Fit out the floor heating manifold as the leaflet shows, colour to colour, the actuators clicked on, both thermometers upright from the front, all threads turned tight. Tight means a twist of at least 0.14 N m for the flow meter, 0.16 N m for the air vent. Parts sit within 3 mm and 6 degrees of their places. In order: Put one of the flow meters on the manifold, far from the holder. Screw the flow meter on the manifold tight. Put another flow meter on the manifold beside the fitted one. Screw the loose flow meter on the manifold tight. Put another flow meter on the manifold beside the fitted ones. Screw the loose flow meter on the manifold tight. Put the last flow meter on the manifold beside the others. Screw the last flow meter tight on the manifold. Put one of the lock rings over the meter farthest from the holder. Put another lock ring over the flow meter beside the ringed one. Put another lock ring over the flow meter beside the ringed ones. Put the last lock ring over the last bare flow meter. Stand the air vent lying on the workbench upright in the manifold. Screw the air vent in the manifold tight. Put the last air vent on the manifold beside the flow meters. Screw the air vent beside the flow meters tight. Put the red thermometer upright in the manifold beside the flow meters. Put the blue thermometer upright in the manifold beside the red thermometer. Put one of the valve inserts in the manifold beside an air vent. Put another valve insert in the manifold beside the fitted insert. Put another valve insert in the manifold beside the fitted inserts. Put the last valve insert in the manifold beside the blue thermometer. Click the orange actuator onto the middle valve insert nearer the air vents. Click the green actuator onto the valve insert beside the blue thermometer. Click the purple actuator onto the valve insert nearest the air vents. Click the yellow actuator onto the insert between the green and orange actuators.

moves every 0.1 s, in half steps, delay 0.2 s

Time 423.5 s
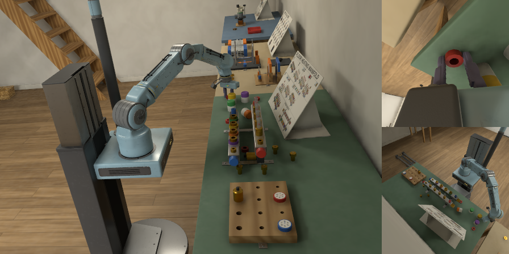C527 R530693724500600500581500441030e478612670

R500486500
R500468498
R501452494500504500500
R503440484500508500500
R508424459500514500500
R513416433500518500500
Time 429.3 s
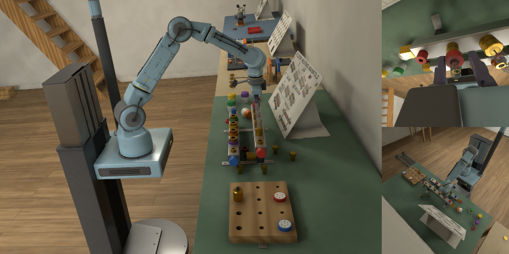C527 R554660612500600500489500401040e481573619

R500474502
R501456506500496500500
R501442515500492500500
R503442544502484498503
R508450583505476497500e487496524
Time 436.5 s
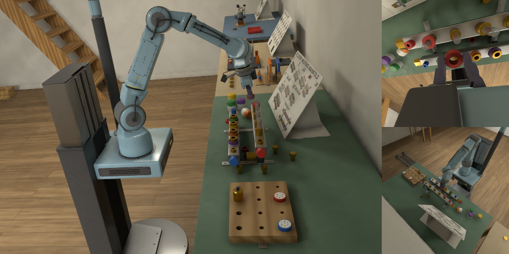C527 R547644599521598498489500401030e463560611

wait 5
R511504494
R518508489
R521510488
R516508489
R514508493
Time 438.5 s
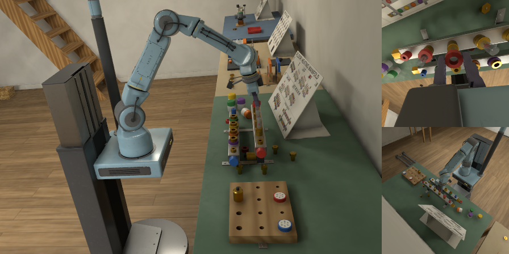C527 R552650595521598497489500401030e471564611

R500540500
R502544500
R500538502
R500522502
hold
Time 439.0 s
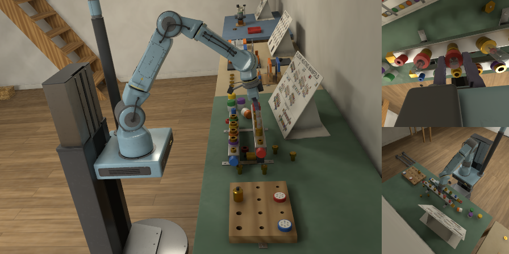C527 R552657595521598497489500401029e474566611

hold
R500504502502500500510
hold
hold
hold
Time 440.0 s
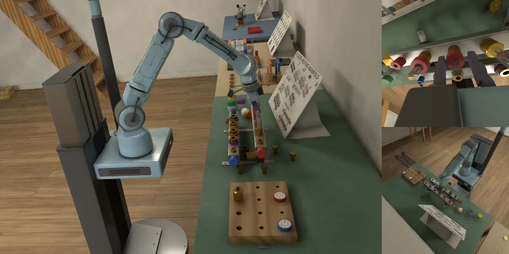C527 R552660596521598498489500401039e475567611

R465470509492480500500
R441480529485462503504e444470513
R426492554476442505500
R424504572472426507500
R427514577469416510500
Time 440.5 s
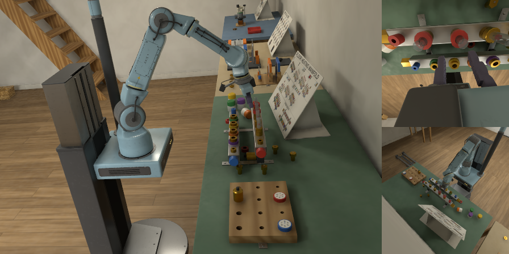C527 R543653601520598494511492401043e466561612

R435522581466410516500
R443526580466410518500
R447532579465410520500
R449538580467410524500
R457548583468412526500
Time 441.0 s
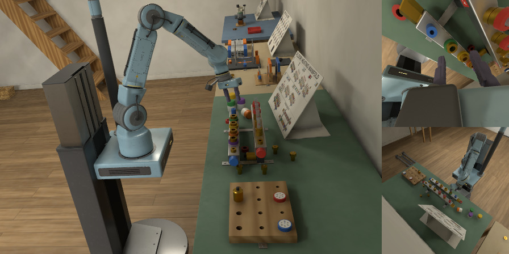C527 R525658623519596480581473447043e454558619

R465558583470418529500e519532567
R479568575472426527500
R500576559479440524500
R514570531486460518500
R517552506494480509500
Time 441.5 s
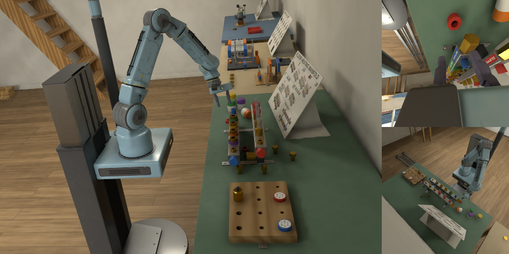C527 R516673645517592465596493527043e458565635

R509530494498492502500
R505512495
hold
hold
hold
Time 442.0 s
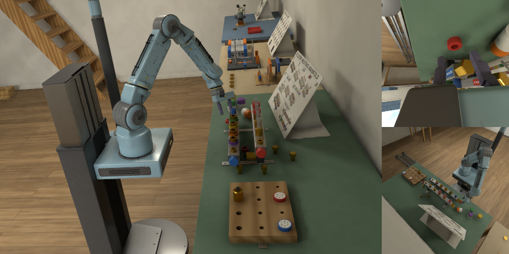C527 R519683646517591463591500541043e466573642

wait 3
R502510498
R505522497500502500500
R506530491
R507532487
R507530487
R506524491
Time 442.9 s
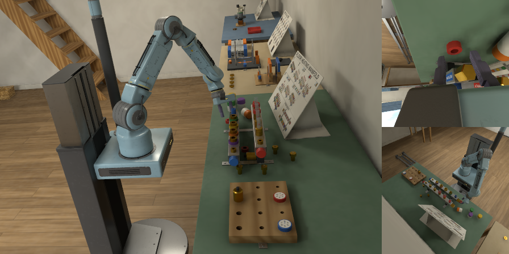C527 R520687645516591462592500540043e469575644

R505514495
R504506501502500500460
R502500502502500500460
R500498500500500500460
R500500500500500500466
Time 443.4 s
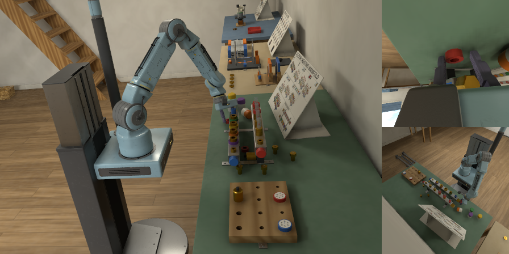C527 R522693643516591463592500540043e472579645

hold
hold
hold
hold
R499486504
R496472507
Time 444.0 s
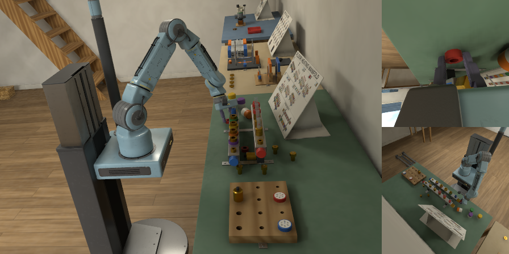C527 R522693643516592463592500540031e472578645

R495462513
R493456513
R487444505
R482432490
R487416465
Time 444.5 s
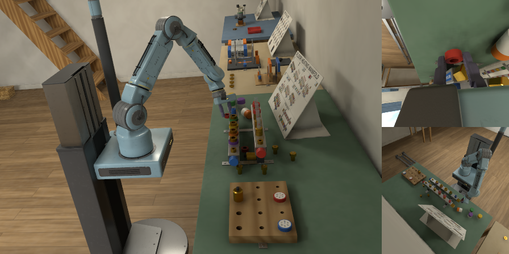C527 R521685646516592463592500540031e468574642

R495406442500504500500
R509412424509522496500
R521424415518544491500
R526440413524568491500e481476443
R528450420531588488500e491484453
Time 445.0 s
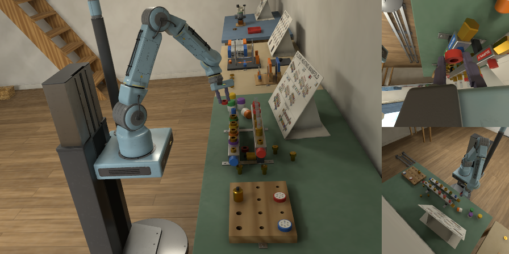C527 R519662634515592465594497533031e457561626

R529460428531596490500
R528466432527598495500
R529470436524600501500
R531474439524600505500
R533478439520600510500
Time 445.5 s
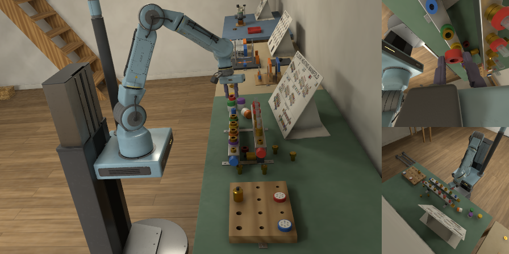C527 R526649612503599484587490453031e455557613

R533480439516598513500
R535482438513598519500
R537482436512598523500e566536487
R542486433509598528500e577546483
R548490432506594532500e583554472
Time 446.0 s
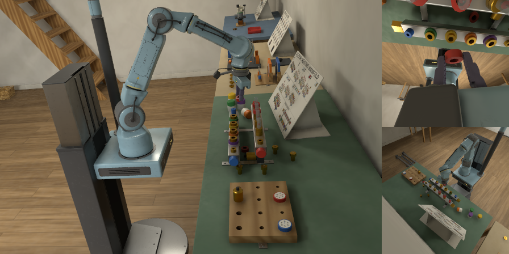C527 R534642595488599507511508401031e467561608

R559498430505588534500e591568461
R564508437504576531500
R549520461502550523500
R528528483500524512500
R511520498499510504500
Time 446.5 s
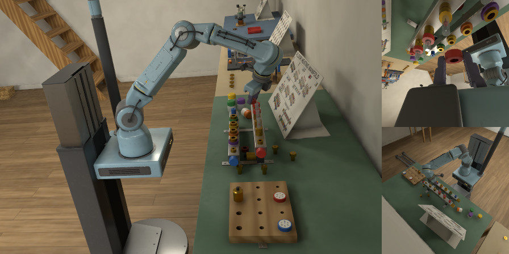C527 R548640577476593529430504429031e490578599

R504508501
hold
hold
R500500500
hold
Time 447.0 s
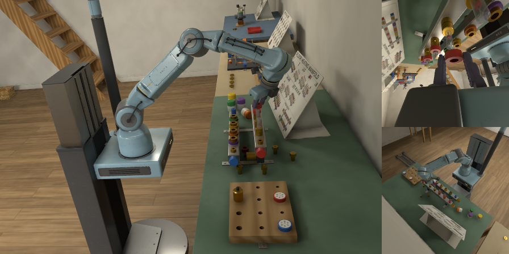C527 R552644575475591532422500438031e495583597

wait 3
R499506506
R498512510
R498514510
R499514504
R500518502
R500522502
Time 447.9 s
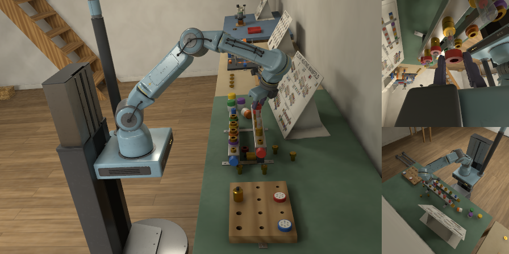C527 R552646577475591532422500437031e495583598

hold
R500504500
hold
hold
R500520500
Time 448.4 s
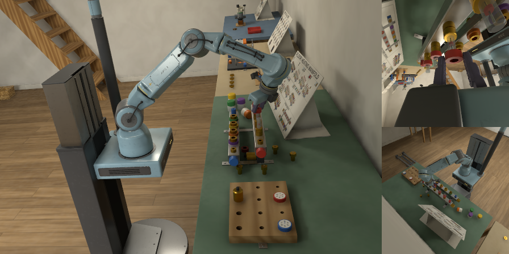C527 R552650577475591532422500437031e496584599

R500540500
R500544500
R500536500
R500522500
R500508500
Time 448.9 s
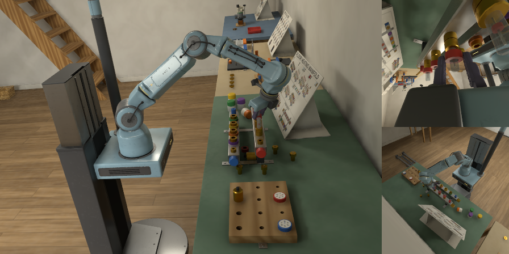C527 R552658577474591532422500437031e498586600

hold
hold
R500504500500500500510
hold
hold
hold
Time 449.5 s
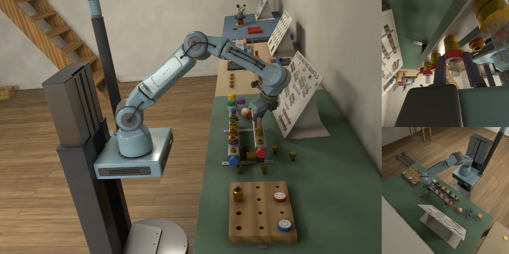C527 R552659577475591532422500437033e498587600

R502500500
R504498503
R503490505
R502476502
R495464505507492493500
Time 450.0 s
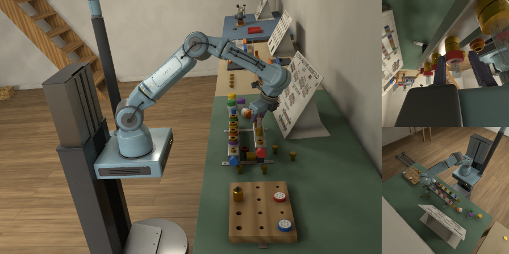C527 R552659577474591532422500437041e499587600

R483458513519480486500
R467462524532468472531e452448486
R451478533542456455500
R445498538546450444500
R451514533542452441500
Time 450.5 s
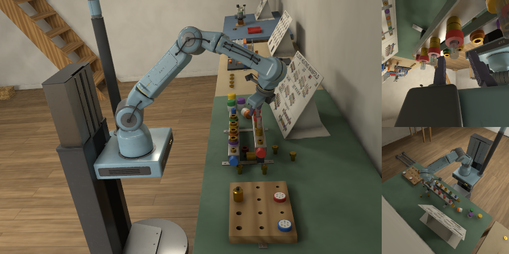C527 R549651581480589541433518428042e492580597

R458528528539456440500
R467544520533460439500
R477554512526468444500
R487554504516480462500e517518469
R492542498507492483500e519520486
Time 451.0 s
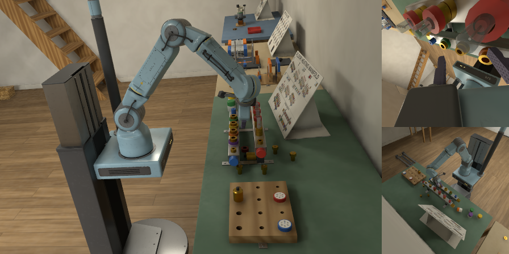C527 R536656590501573569493569427072e480570586

R498526498
hold
hold
hold
hold
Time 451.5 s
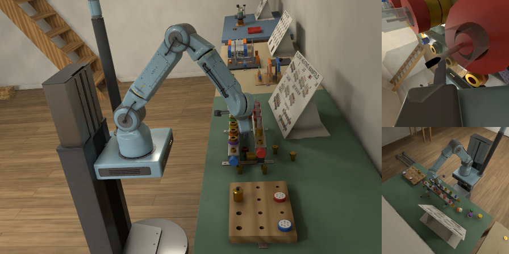C527 R534665590507566575513574434072e483573582

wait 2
R499502494
R496504489498500500500
R496504489
R498502491
R499504494
R500506498500498502500
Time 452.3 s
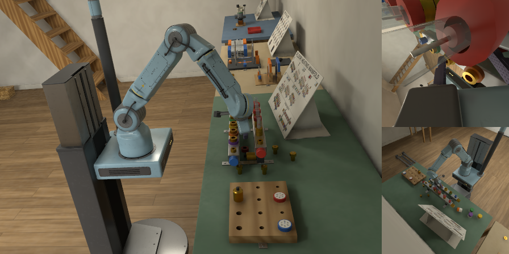C527 R534666588507567574513573433072e483573581

R500516500
R500526502
R498532502
R498532502
R498530502
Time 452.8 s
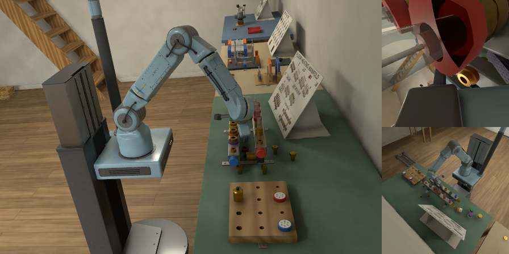C527 R533669587506567574513573433072e485575580

R498526502
hold
R498504500
hold
R498502502500502500500
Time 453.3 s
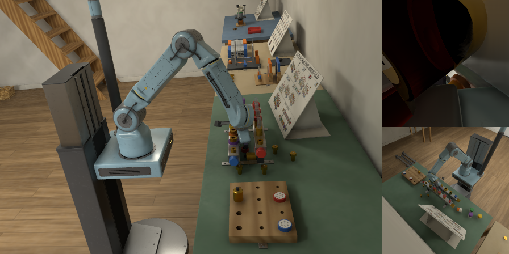C527 R533676588506567574513573433071e489579579

hold
R498502502
R500502502500502500500
R506504509499508496500
R515504517498514491500
R520504522496516487500
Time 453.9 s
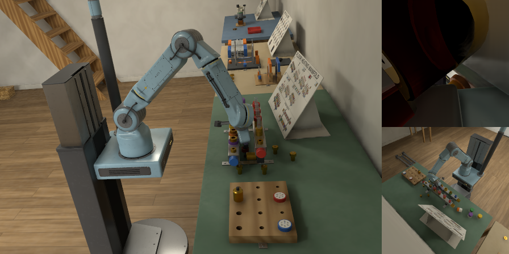C527 R533676588507568573514572432071e489579579

R522506523496516487500
R522504523496516487500
R522504523496518487500
R522504523496516487500
R522504523497516485500
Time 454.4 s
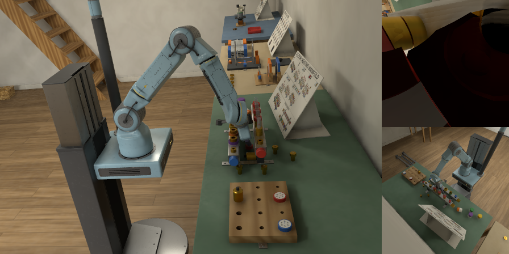C527 R539677594526569568512567427071e487576584

R520504520497516485500
R517504518496514489500
R510502512499508494500
hold
hold
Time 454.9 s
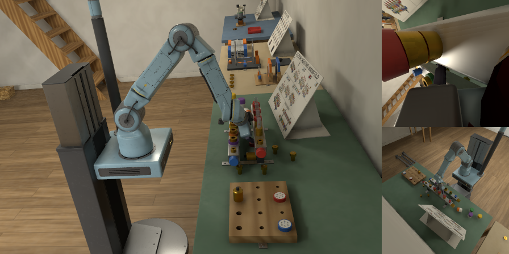C527 R544678599543567560509563423071e486575589

R496484499
R492466498
R486450497
R484446499500496502500
R485452505497486514500
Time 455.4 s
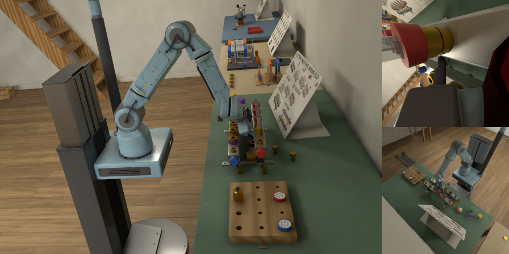C527 R543673599543567561509564423072e483572589

R485466511494474527500e490490518
R482478517493466533500e506502520
R480486518493466533500
R486502509495478524500
R493516503
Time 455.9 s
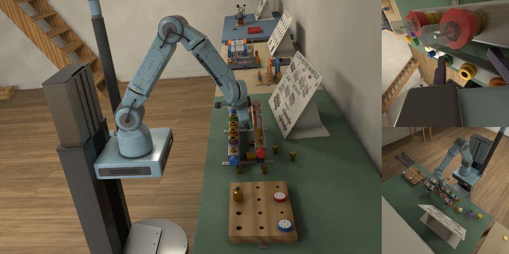C527 R538663601517575564512562423072e477567593

R498516500
hold
hold
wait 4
R497506504
R494514507502500500500
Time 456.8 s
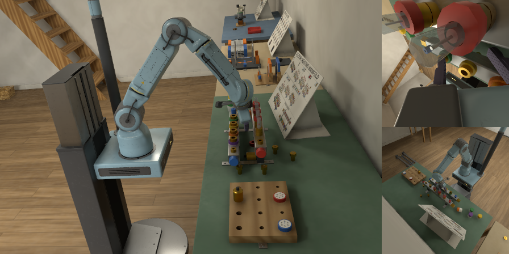C527 R537665602507577563512562423072e480569593

R494516509
R497516505502500500500
R497514504502498500500
R498516500
R499520496
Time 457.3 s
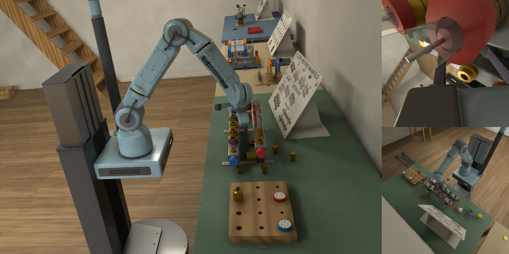C527 R536668604507576564512563424072e481570593

R499526494
R502530492
R500532492
R500530492
R502524492500502498500
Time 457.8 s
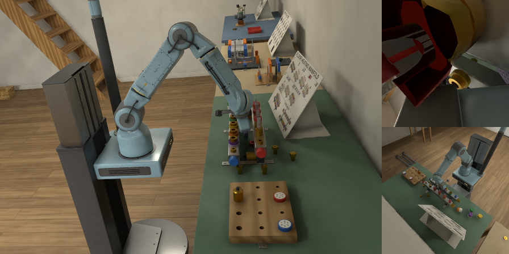C527 R536675602506576565513564424072e485574592

R509512496504508493500
R515502495505514487500
R518498493505516485500
R519496496506516483500
R519496496506518483500
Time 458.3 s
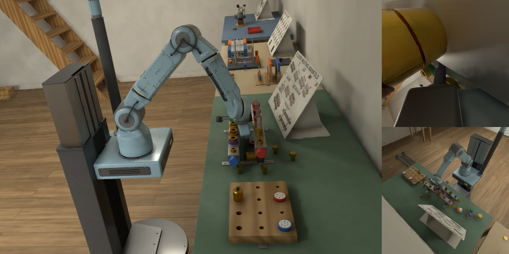C527 R538679601516573566512565425072e488576589

R522496494506518483500
R521498496506516483500
R517498495505514485500
R511498496504510491500
hold
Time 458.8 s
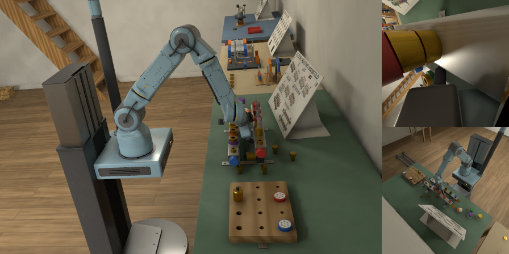C527 R543678600538565566511567427072e487576586

hold
hold
R496484497
R489466496
R485450493e465468511
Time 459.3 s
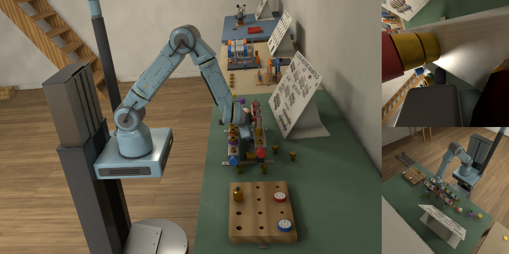C527 R544678599541564565510568427072e487576585

R483446493499500504500e460464518
R489444496502512519500e457466530
R493442496505526536500e458468536
R496444497505532544500
R499450496505536546500
